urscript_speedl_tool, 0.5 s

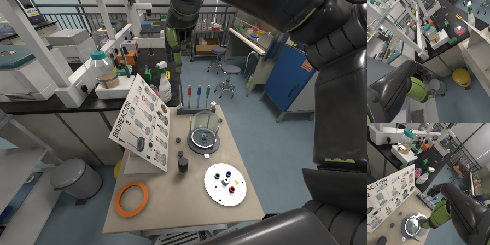R -26 160 400, 0 100 0, -26 1 97, 74, tips 15 2 124, 24 89 126, 6 93 125, -10 40 66, -22 39 60. L -475 158 208, -1 100 0, 25 0 -97, 32, tips 15 -23 124, 21 -71 125, 4 -70 125, -12 -71 121, -27 -72 109. Base. Head -15 46. Camera 583, 0 72 69, 100 0 0

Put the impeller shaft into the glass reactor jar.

speedl(in_tool([-0.048, 0.168, 0.141, 0.00, 0.00, 0.00]), a=5) # right
rq_move(173) # right
set_thumb([0.000, 0.035, 0.000]) # right
set_index([-0.001, -0.041, 0.000]) # right
set_middle([0.000, -0.039, 0.000]) # right
set_ring([0.000, 0.000, 0.000]) # right
set_little([0.000, 0.000, 0.000]) # right
speedl(in_tool([0.000, -0.001, 0.000, 0.00, 0.00, 0.00]), a=5) # left
rq_move(170) # left
set_thumb([0.000, 0.000, 0.000]) # left
set_index([0.000, 0.000, 0.000]) # left
set_middle([0.000, 0.000, 0.000]) # left
set_ring([0.000, 0.000, 0.000]) # left
set_little([0.000, 0.000, 0.000]) # left
set_base([0.000, 0.000, 0.000])
set_head([0.00, 0.00])
